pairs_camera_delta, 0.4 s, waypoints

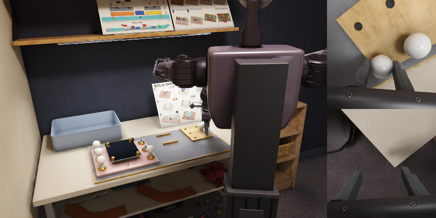R 589 55 1364, 4 94 34, 28 -33 90, 69. L 253 120 1474, 4 94 34, 30 -34 89, 38. Base. Camera 1459, -4 -94 -34

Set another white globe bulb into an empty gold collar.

R: position x=+0 y=+0 z=+0 rotation rx=+0.0 ry=+0.0 rz=-0.1 | L: position x=-2 y=-14 z=-5 rotation rx=-0.1 ry=-0.5 rz=-0.1 grip=-2 | base forward=+0 left=+0 turn_left=+0.0
